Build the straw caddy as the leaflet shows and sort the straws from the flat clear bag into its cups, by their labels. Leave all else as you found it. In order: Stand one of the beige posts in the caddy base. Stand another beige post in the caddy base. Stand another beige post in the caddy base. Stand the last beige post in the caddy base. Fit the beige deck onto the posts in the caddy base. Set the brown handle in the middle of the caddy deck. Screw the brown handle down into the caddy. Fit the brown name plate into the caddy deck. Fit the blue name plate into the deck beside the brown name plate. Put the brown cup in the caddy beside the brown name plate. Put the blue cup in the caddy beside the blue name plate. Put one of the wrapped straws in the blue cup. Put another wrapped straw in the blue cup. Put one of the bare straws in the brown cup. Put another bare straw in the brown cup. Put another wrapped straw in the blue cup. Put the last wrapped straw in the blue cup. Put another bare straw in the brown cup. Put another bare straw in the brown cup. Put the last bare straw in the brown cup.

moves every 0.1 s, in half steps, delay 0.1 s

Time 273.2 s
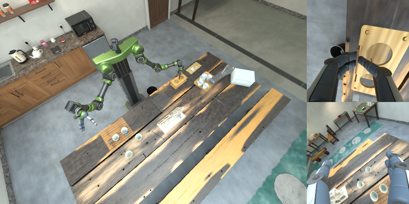C562 R345755331538551423409537480126t500425646i512574647m488574647e320809409 L579926603491599509568513428000t500507644i512492646m488492645e490863584

L504512499502508499500
L506512501502508499500
L503512500502508499500
L503512500
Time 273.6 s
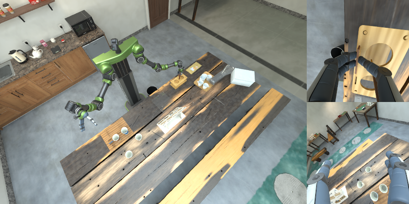C562 R345755331538551423409537480126t500425646i512574647m488574647e320809409 L580928603492599510565513425000t500507644i512492646m488492645e491862584

L500512500
L500512500
L501512502
L500516503
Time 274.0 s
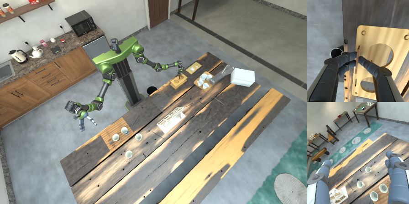C562 R345755331538551423409537480126t500425646i512574647m488574647e320809409 L581929603493599511563513424000t500507644i512492645m488492645e492861585

L500500503
hold
hold
hold
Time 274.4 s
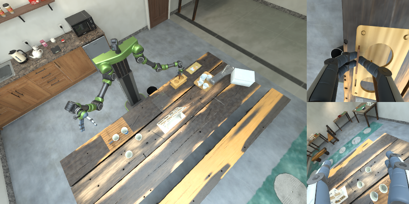C562 R345755330538551423409537480126t500425646i512574647m488574647e320809409 L581929603493599511563513423000t500507645i512492645m488492645e492861585

hold
hold
hold
L497498502496500498500
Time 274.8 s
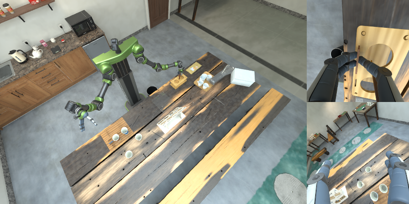C562 R345755331538551423409537480126t500425646i512574647m488574647e320809409 L581929603493599511563513424000t500507645i512492645m488492645e492861585

L496494505491500494500
L496494505489500491500
L498494507
L498498504
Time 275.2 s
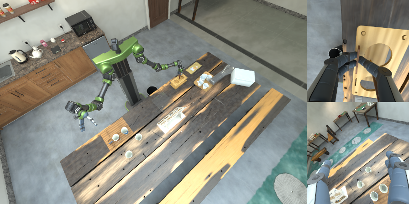C562 R345755331538551423409537480126t500425646i512574647m488574647e320809409 L581929603496600506563508423000t500507645i512492645m488492645e491862585

L498504501
L498510501
L498512501
L500512503
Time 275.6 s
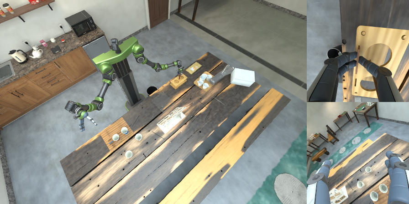C562 R345755331538551423409537480126t500425646i512574647m488574647e320809409 L580929603497600505563506423000t500507645i512492645m488492645e490862586

L498516501
L500500503
hold
hold
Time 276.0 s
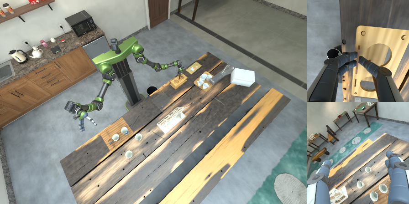C562 R344755330538551423409537480126t500425646i512574647m488574647e320809409 L580929603497600506564506423000t500507645i512492645m488492645e491862586

Lm500517491
hold
hold
hold
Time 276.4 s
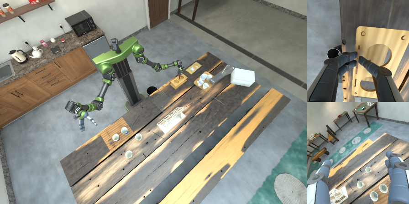C562 R345755331538551423409537480126t500425646i512574647m488574647e321809409 L581929603497600505563506423000t500507645i512492645m488492645e491862586

L498504501
L498506501
L498508501
hold
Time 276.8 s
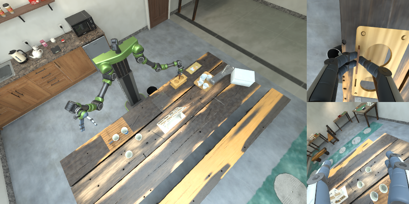C562 R345755331538551423409537480126t500425646i512574647m488574647e320809409 L581929603497600505564506423000t500507645i512492645m488492645e491862586

hold
L498508501
L498510501
hold
hold
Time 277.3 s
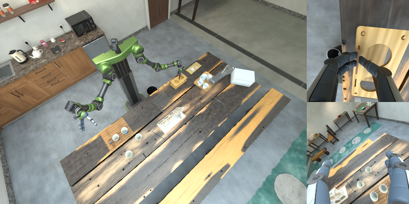C562 R345755331538551423409537480126t500425646i512574647m488574647e321809409 L581929603497600506564506423000t500507645i512492645m488492645e491862586

hold
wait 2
L497506502
hold
L498504504
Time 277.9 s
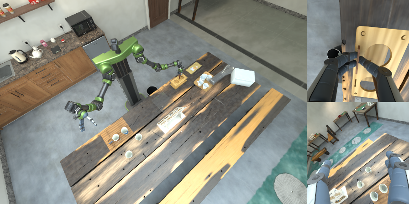C562 R345755330538551423409537480126t500425646i512574647m488574647e321809409 L581929603497600506564506423000t500507645i512492645m488492645e491862586

L501502502
L500504500
L499502498
L497500500
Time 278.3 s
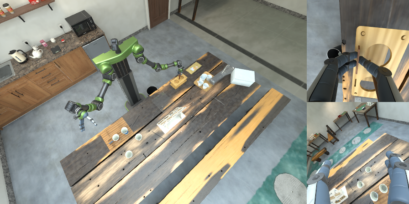C562 R345755331538551423409537480126t500425646i512574647m488574647e320809409 L581929603497600505564506423000t500507645i512492645m488492645e491862586

L496502501
L496500501
L497498502
L497502502
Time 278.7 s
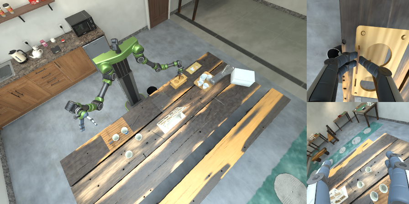C562 R345755331538551423409537480126t500425646i512574647m488574647e320809409 L580929603497600506563506423000t500507645i512492645m488492645e490862586

L498504504
L498506504
hold
L500506503
hold
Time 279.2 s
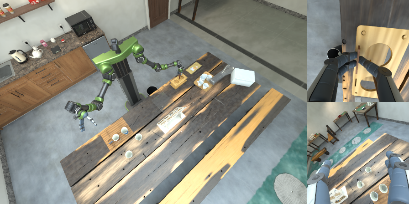C562 R345755331538551423409537480126t500425646i512574647m488574647e320809409 L580929603497600505564506423000t500507645i512492645m488492645e490862586

L501504504
L500502507
hold
L502502506
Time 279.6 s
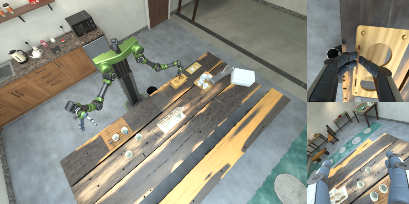C562 R345755330538551423409537480126t500425646i512574647m488574647e320809409 L580929603497600505563506423000t500507645i512492645m488492645e491862586

L505502504
hold
L504498502
L503500500
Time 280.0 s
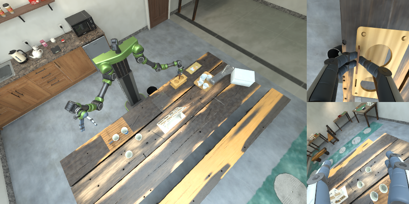C562 R345755331538551423409537480126t500425646i512574647m488574647e320809409 L581929604496600505564506423000t500507645i512492645m488492645e491861586

L502502499
L502504499t500481490m500516492
L500506500
hold
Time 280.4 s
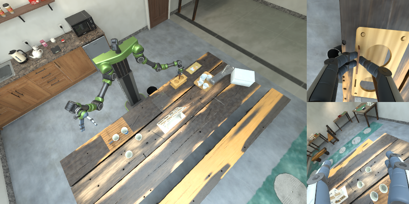C562 R345755331538551423409537480126t500425646i512574647m488574647e320809409 L581929604496600505564506423000t500507645i512492645m488492645e491861586

hold
hold
L500502500
L499502498
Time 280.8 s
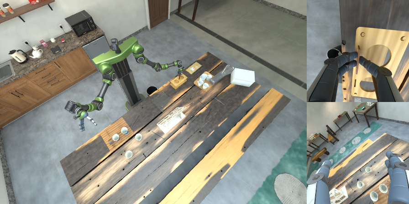C562 R345755331538551423409537480126t500425646i512574647m488574647e321809409 L581929604497600506564506423000t500507645i512492645m488492645e491861586

hold
L498500497498500501500
L495502496
L496504498
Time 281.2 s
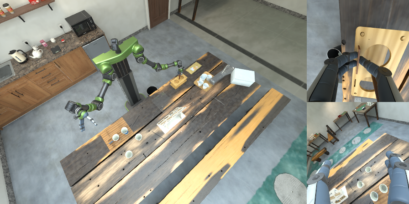C562 R345755331538551423409537480126t500425646i512574647m488574647e321809409 L581929603496600505564507423000t500507645i512492645m488492645e491861586

hold
L498506501
hold
L500504503
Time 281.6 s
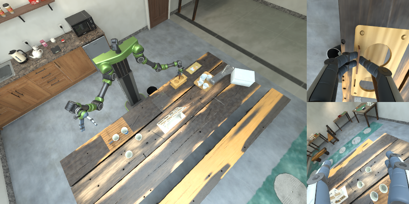C562 R345755331538551423409537480126t500425646i512574647m488574647e320809409 L581930603496600505564506423000t500507645i512492645m488492645e491862586

L500508503
L500510503
L498512501
L498510501
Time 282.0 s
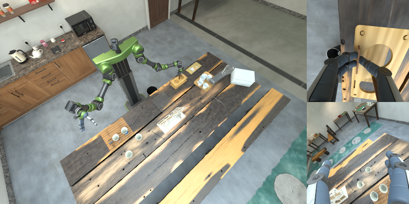C562 R345755331538551423409537480126t500425646i512574647m488574647e320809409 L581931603496600505564506423000t500507645i512492645m488492645e492861586

L498512501
L498512501
L498514501
L498516501
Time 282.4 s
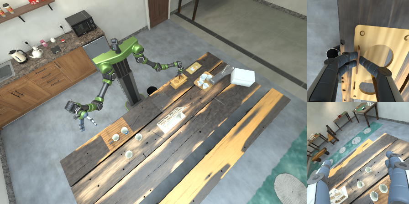C562 R345755331538551423409537480126t500425646i512574647m488574647e320809409 L581932603496600505564506423000t500507645i512492645m488492645e492861586

hold
L498514501
hold
L497512502
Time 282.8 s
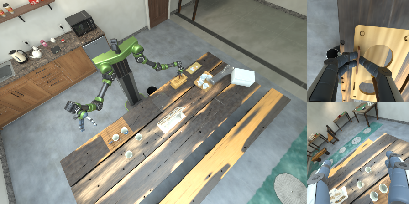C562 R344755330538551423409537480126t500425646i512574647m488574647e321809409 L581932603497600505564506423000t500507645i512492645m488492645e492861586

hold
L502502503500500500500
hold
hold
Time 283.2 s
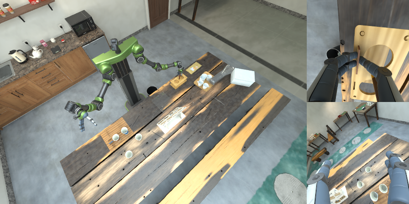C562 R345755330538551423409537480126t500425646i512574647m488574647e321809409 L581932603497600505564506423000t500507645i512492645m488492645e492861586

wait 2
R501498504 L498502504
L498502507t500485493i500514494m500512495
Lt500495498i500505498m500504499
Lt500501500i500499500m500499500
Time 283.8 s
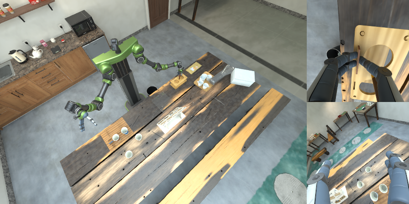C562 R345755331538551423409537480126t500425646i512574647m488574647e320809409 L581932603497600505564506423000t500508645i512492645m488492645e492861586

L498502504t500502500i500498500m500498500
Lt500503500i500497500m500497500
Lt500503500i500496500m500496500
Lt500508500i500493501m500493501
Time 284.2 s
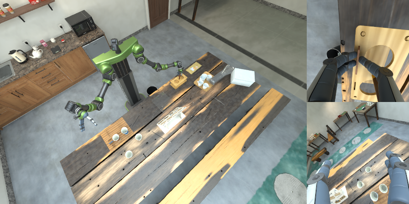C562 R345755331538551423409537480126t500425646i512574647m488574647e320809409 L581932603497600505564506423004t500510645i512490645m488490645e491861586

Lt500506500i500495501m500495501
hold
Lt500502500i500498500
Li500499500m500499500
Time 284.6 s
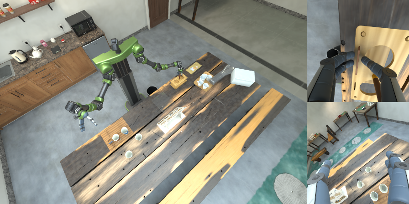C562 R345755331538551423409537480126t500425646i512574647m488574647e321809409 L581932603497600505564506423016t500517645i512484646m488484646e491861586

hold
L500498503t500501500i500498500m500498500
L500484503
L498464501
L499428498500498500500
L500396493500496500500
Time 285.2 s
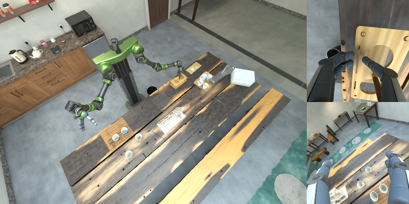C562 R345755331538551423409537480126t500425646i512574647m488574647e320809409 L581931604497600505564506423020t500519645i512482646m488482646e491862586

L502368479502494499500
L500358460502492499500
L494368428503492500500
L484392397502494503500
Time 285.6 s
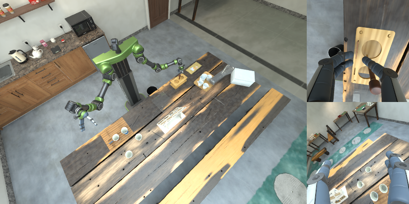C562 R345755331538551423409537480126t500425646i512574647m488574647e320809409 L581912601497600506566506425020t500519645i512482646m488482646e490863584

L470434371502500506500
L458476357504502509500
L451518355504506509500
L448548357501506509500
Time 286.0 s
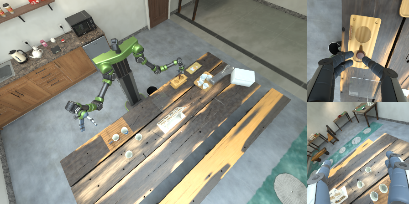C562 R345755331538551423409537480126t500425646i512574647m488574647e321809409 L579899585496600507567508426020t500519645i512482646m488482646e487866576

L450568368499506506500
L454576380
L463566406498504501500
L472550431500504500500
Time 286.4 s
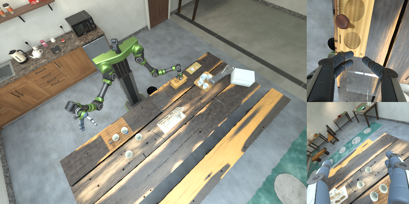C562 R345755330538551423409537480126t500425646i512574647m488574647e320809409 L570908560492599509564512424020t500519645i512482646m488482646e479872567

L483528463
hold
L498504497
hold
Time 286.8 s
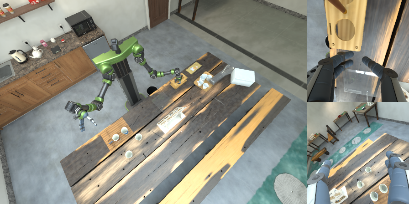C562 R345755330538551423409537480126t500425646i512574647m488574647e320809409 L566914551492599510563513423020t500519645i512482646m488482646e475874564

hold
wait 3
B500498500
B500495500
B500492500
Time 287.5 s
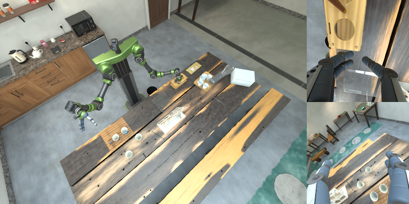C562 R345755331538551423409537480126t500425646i512574647m488574647e320809409 L566914551492599509563512423020t500519645i512482646m488482646e475874564

B500488500
B501485500
B501481500
B501478500
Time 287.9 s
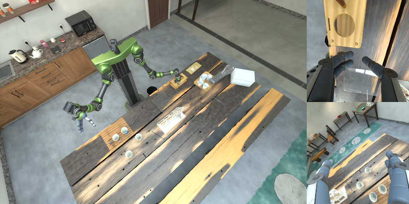C562 R342755329538551423409537480126t500425646i512574647m488574647e317809406 L563914549492599509563512423020t500519645i512482646m488482646e471874561

B501474500
B501471500
B501468499
B501465499
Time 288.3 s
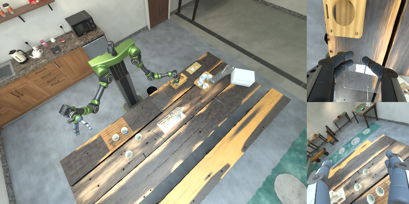C562 R334755321538551423409537480126t500425646i512574647m488574647e309809399 L555914541492599509563512423020t500519645i512482646m488482646e464874554

B501462499
B501458500
B502455500
B502453500
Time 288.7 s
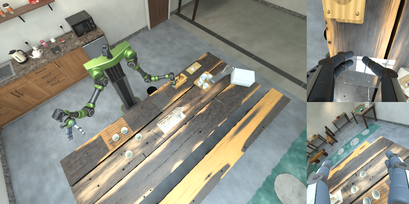C562 R323755312537551423409537480126t500425646i512574647m488574647e297809389 L545914532492599509563512423020t500519645i512482646m488482646e452874544

B502451499
B502448499
B502445500
B502443500
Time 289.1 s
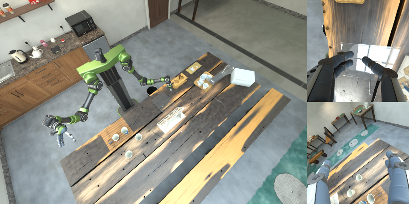C562 R306755297537551423409537480126t500425646i512574647m488574647e282809376 L528914517492599509563512423020t500519645i512482646m488482646e437874530

B502440499
B502438499
B502437500
B502435500
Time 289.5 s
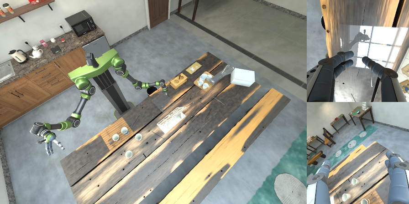C562 R287755281537551423409537481126t500425646i512574647m488574647e263809360 L510914501492599509562512423020t500519645i512482646m488482646e418874514

B502433499
B502432499
B502431499
B503429499
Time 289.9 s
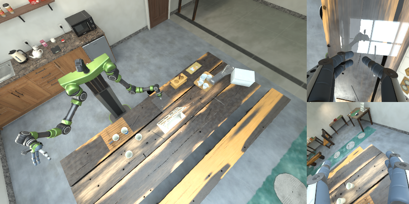C562 R266755263537551423409537481126t500425646i512574647m488574647e242809342 L489914482492599510562512423020t500519645i512482646m488482646e398874496

B503428499
B503427500
B502427500
B502426499
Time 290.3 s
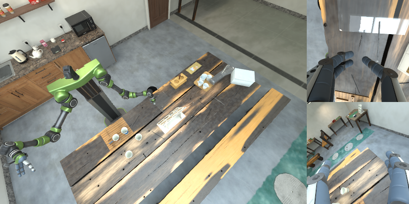C562 R246755246537551422409537481126t500425646i512574647m488574647e220809323 L469914465492599510562512423020t500519645i512482646m488482646e376874476

B502426499
B503426499
B503426500
B503426499
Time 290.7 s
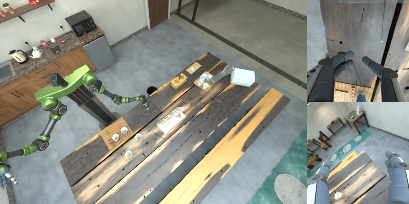C562 R220755224537551422409537481126t500425646i512574647m488574647e196809303 L443914442492599510562512423020t500519645i512482646m488482646e352874456

B502426499
B502427499
B502427500
B503428500
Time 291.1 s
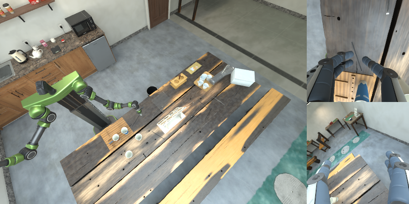C562 R199755206537551422409537481126t500425646i512574647m488574647e173809283 L423914424492599510562513422020t500519645i512482646m488482646e329874436

B503429499
B502431499
B502432499
B502433500
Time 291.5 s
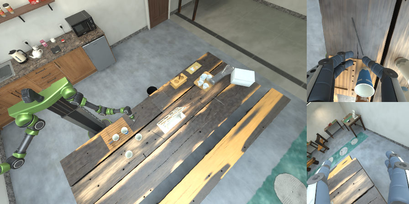C562 R173755185537551422409537481126t500425646i512574647m488574647e150809264 L398914402492599510562512422020t500519645i512482646m488482646e307874417

B503435499
B502437499
B502439499
B502441500
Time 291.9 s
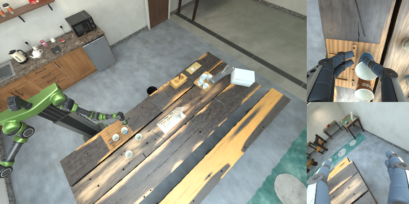C562 R152755167536551422409537482126t500425646i512574647m488574647e129809246 L377914384492599510562512422020t500519645i512482646m488482646e286874399

B502443500
B502445500
B502447499
B502450499
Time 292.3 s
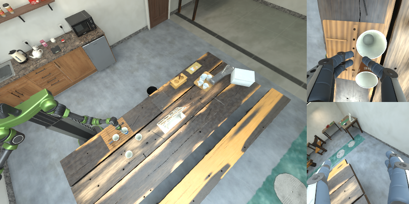C562 R134755152536551422409537482126t500425646i512574647m488574647e111809231 L359914369492599510562512422020t500519645i512482646m488482646e268874383

B501453499
B501456500
B501459500
B502462500
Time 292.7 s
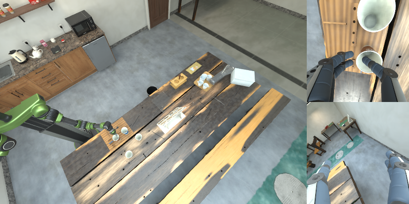C562 R118755139536551422409537482126t500425646i512574647m488574647e096809218 L344914355492599510561512422020t500519645i512482646m488482646e253874370

B501465500
B501468500
B501472500
B501475499
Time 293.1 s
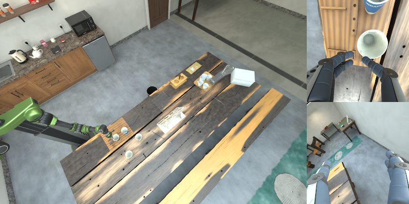C562 R107755130536551422409537482126t500425646i512574647m488574647e084809209 L333914346492599510561513422020t500519645i512482646m488482646e242874361

B501478499
B501481500
B501485500
B500489500
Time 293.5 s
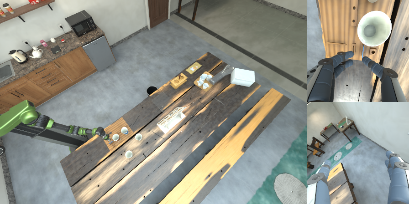C562 R100755124536551422409537482126t500425646i512574647m488574647e077809203 L326914340492599510561512422020t500519645i512482646m488482646e235874355

B500492500
B500495500
hold
hold
